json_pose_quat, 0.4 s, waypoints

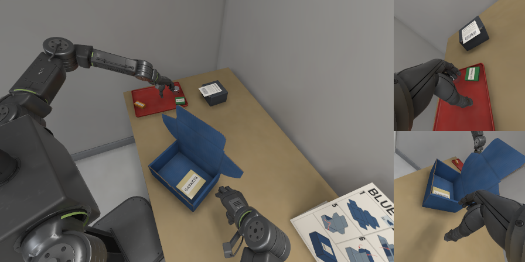R 403 -320 981, 2 7 -100, 35 94 7, 74, tips 13 -4 104, 18 83 106, 4 83 105, -11 83 102, -23 82 89. L 608 279 926, -1 -1 -100, -100 -10 1, 59, tips 13 -3 105, 18 -75 106, 3 -75 105, -10 -76 102, -23 -76 92. Base. Camera 242 -348 1571, 40 42 -81, 75 -66 2
{"right": {"position": [0.403, -0.320, 0.981], "rotation": [0.002, 0.176, 0.984, 0.036], "gripper": 0.074, "thumb": [0.013, -0.004, 0.104], "index": [0.018, 0.083, 0.106], "middle": [0.004, 0.083, 0.105], "ring": [-0.011, 0.083, 0.102], "little": [-0.023, 0.082, 0.089]}, "left": {"position": [0.608, 0.279, 0.926], "rotation": [0.006, 0.741, -0.672, -0.001], "gripper": 0.059, "thumb": [0.013, -0.003, 0.105], "index": [0.018, -0.075, 0.106], "middle": [0.003, -0.075, 0.105], "ring": [-0.010, -0.076, 0.102], "little": [-0.023, -0.076, 0.092]}, "base": [0.000, 0.000, 0.000]}

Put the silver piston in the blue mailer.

{"right": {"ring": [-0.011, 0.082, 0.102], "little": [-0.024, 0.083, 0.088]}, "left": {"position": [0.704, 0.339, 0.909], "rotation": [-0.002, 0.874, -0.487, 0.001], "index": [0.018, -0.075, 0.105], "middle": [0.003, -0.076, 0.105], "little": [-0.024, -0.077, 0.091]}}
